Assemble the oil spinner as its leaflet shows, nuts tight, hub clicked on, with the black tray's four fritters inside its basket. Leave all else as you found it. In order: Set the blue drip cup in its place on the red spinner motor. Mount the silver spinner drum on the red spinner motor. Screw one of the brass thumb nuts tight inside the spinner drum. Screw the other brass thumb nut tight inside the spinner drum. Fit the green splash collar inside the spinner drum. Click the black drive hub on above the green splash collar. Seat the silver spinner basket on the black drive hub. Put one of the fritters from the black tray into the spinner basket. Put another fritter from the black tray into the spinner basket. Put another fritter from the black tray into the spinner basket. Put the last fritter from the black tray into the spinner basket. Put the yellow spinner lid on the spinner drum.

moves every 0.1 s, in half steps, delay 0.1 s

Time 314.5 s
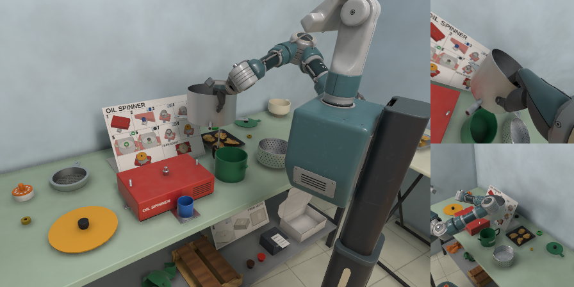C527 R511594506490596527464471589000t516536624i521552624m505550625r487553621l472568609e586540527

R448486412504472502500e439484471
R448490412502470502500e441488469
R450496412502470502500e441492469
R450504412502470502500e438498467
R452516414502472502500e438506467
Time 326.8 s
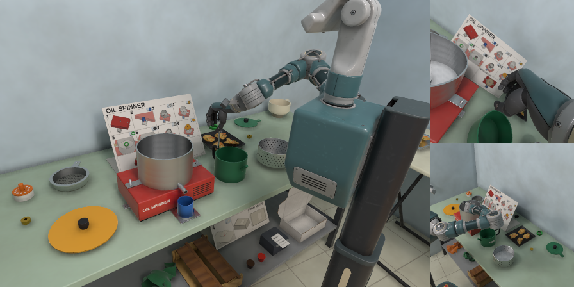C527 R511616514478597513438476575028t515525624i521568625m504569625r488568621l473571609e602555533

R554520600494516500500e596528494
R554522600494516498500
R554520602494518498500
R556520602494518500500
R554520600492518500500
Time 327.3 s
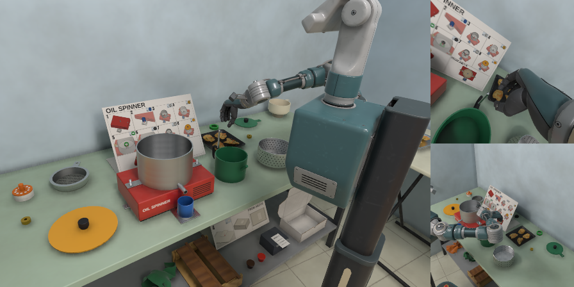C527 R525622541480598510450481584028t515525624i521568625m504569625r488568621l473571609e625562532

R554520600492516500500e549516484
R554520600494516500500e543510484
R554520600494516500500e535506486
R554522600494518498500
R554522600494518498500
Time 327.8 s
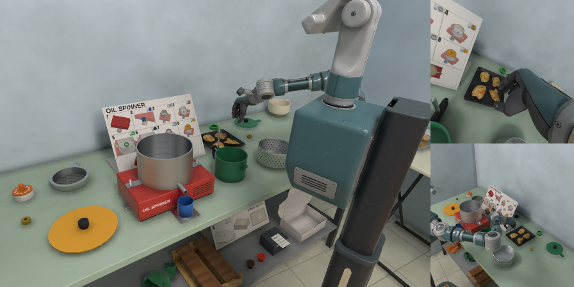C527 R539628566481598506462487592028t515525624i521568625m504569625r488568621l473571609e638566528

R554528598494518498500
R554530598494516500500
R554536596494516500500
R552542594494518500500
R550548590494518500500e467502513
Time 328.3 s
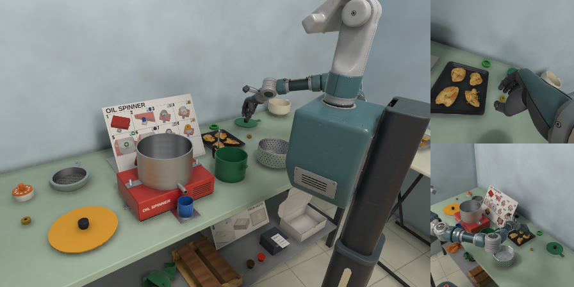C527 R553636592483598502476494597028t515525624i521568625m504569625r488568621l473571609e639568528

R544558580494516500500
R537566568494516500500
R526570543496512498500
R513566521498510498500
R504554504
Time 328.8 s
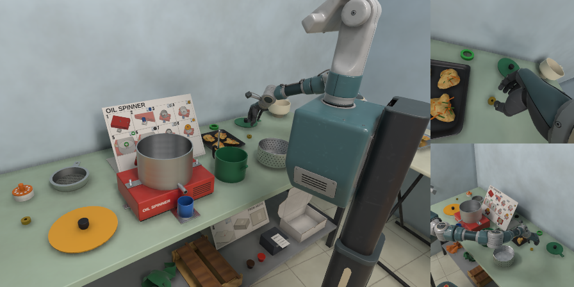C527 R562652609483599499489500599028t515525624i521568625m504569625r488568621l473571609e629571532

R502538498500502500500
R502520496
hold
hold
R500498496
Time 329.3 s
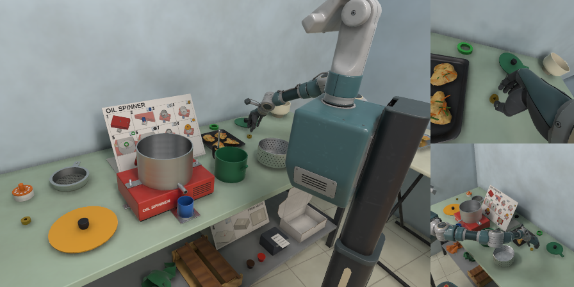C527 R563659610483599498490500600028t515525624i521568625m504569625r488568621l473571609e626574533

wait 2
Rt500499500i500502501
Rt499492501i500510502m500505501r500496499l500499500
Rt499479502i501519502m501517502r501483487l502488496
Rt500470500i502530499m502529501r502471466l506473482
Rt501471497i502528497m502530499r502476455l506470463
Rt501481497m501522498r501490460l503481458
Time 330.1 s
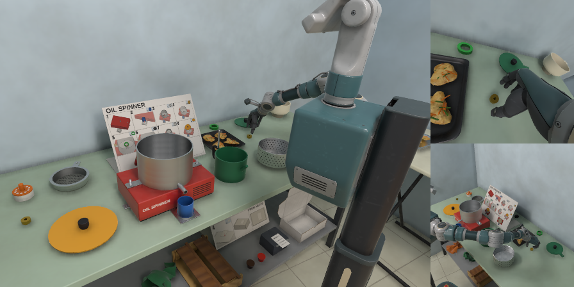C527 R563660610483599498490500600075t515502626i523593627m505590628r489544598l477551599e625574533

Rt500490498m501511498r501499480l501493472
Rr500500494l500500486
Rr500500498
R500504496t500505501i500492501m500495500r500501497l500501497
R500516498t500510501i500487501m500489500
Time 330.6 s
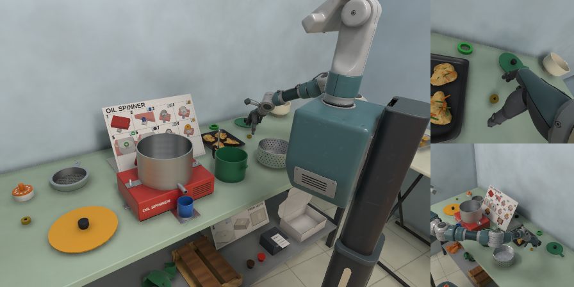C527 R563660610483599498490500600096t515488623i524605624m507606625r490539568l478538561e625574533

R500528498500502502500t500515501i500486501m500488500
R500538498t500513500i500489500m500488500
R500540498t500512500i500489500m500488500
R500536498t500513500i500489500m500488500
R502524496t500513500i500489500m500488500
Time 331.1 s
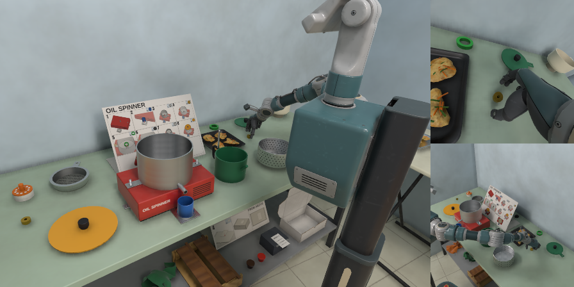C527 R562668610482598498491500600064t515507624i523585626m506588625r490540566l478539560e622577533

Rt500505500i500495500m500490500
R500502496t500503500i500495500m500495500
R500498496t500502500i500498500m500497500
Rt500503500i500497500r500500499l501500499
Rt500501500i500499500
Rt500502500i500498500m500499500
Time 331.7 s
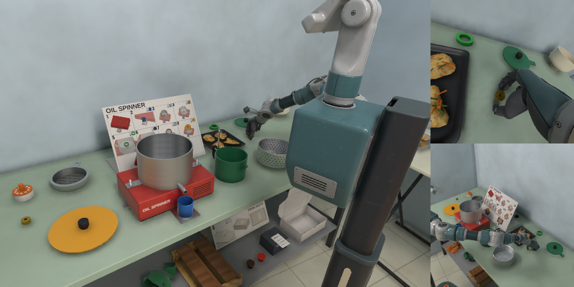C527 R563671610482598499491500600043t515517624i523575626m506576625r490540566l479539560e621579533

Ri500497500m500498500
Rt500507500i500492500m500492500
Rt500512500i500487500m500488500r500500501
Rt500511500i500488500m500488500
Rt500511500i500494500m500495500
Rt500498500i500499499m500498500
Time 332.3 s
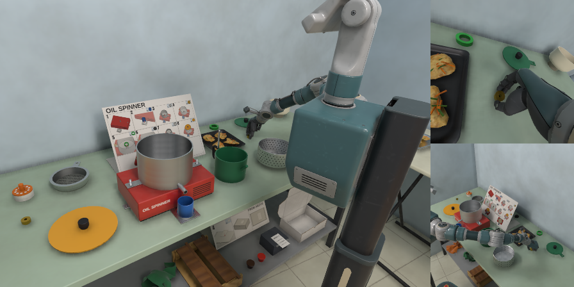C527 R563670610482598499491500600022t515527625i524563626m506564626r490540566l479539559e621579533

Rt500505498i499495498m500498498r500500499
Rt501510497i499492498m500495498r500500497l500500498
R500498496t502516495i499491497m500494497
R500486496500498500500i499492498r500500497l501500497
R500472494500496500500t502516496i499492498m499494498r500500497
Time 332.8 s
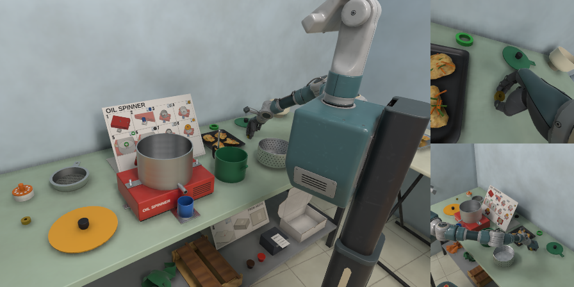C527 R563671610482598498491500600020t515527624i524562626m507563625r490540564l479539557e621579533

R506454490500492500500t501515496r500500497l501501497
R509442484500486500500i498491497r500500497
R517426475500482500500
R521416467500476500500r500500497l500500498
R526408459500474500500
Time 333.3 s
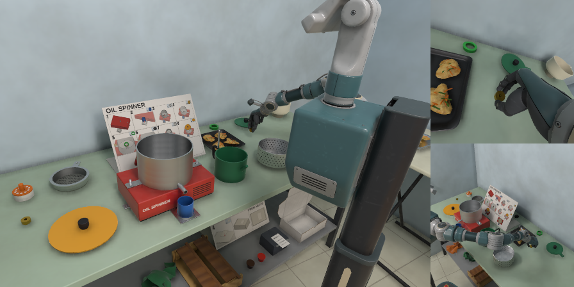C527 R565657607483598497481500598020t515528624i524562626m506563625r491540560l480540554e629574532

R528404457500472500500
R530402455500470500500r499501498l500501499
R528402455500470500500
R528406455500472500500
R526412459498474500500t502514496r500501499l500501499
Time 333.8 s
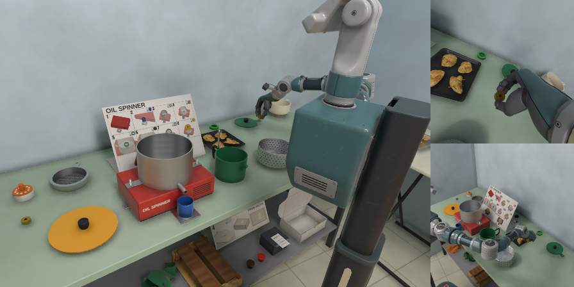C527 R572633597484599493457499590020t515528624i524562626m506563625r490541557l479541552e649572523

R522426465498476500500
R519438469498480500500
R513452475500484500500r500502499
R509462482500490500500
R506478490498494500500
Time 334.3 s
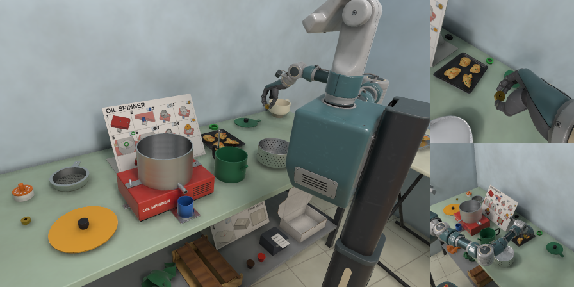C527 R577618590486599491442499582020t515528624i524562626m506563625r490542556l478542551e658573517

R502490494
hold
R500498496
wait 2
B500502500
B501508500
